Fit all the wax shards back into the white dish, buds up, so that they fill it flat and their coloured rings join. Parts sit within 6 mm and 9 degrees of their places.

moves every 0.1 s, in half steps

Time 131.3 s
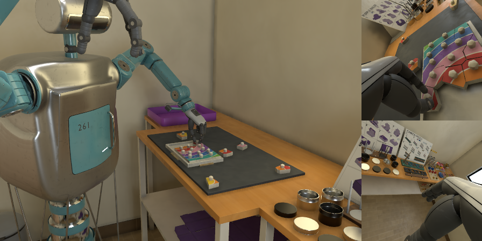C516 R468508389500600500591500458096t515488623i521606624m504606625e405516379 L519615579503600499424503565007t515469624i516439625m506455563e455522630

L502486500t500506500m500501507
L508478492i500494500m500500505
L520470480m500500503
L544468462500494502500i500499500m500500502
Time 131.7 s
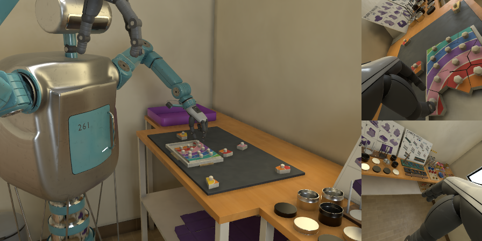C516 R468508389500600500591500458096t515488623i521606624m504606625e405516379 L521610578503600499424503565016t515475624i516431625m506456569e455522629

L567470441499490502500m500500502
L588480426500486500500m500500502
L596492417500484500500m500500502
L600498414500484500500m500500502
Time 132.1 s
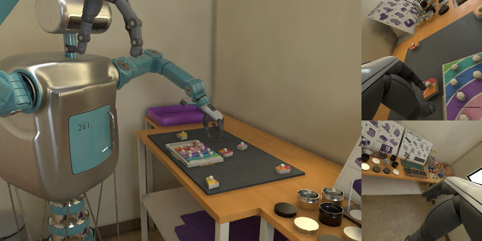C516 R468508389500600500591500458096t515488623i521606624m504606625e405516379 L538606563501600499418502558016t515475624i516431625m506457571e469535627

L601500412500484500500m500500502
L601500412500484500500m500500502
L601500412500484500500m500500502e593570412
L599500412500484500500
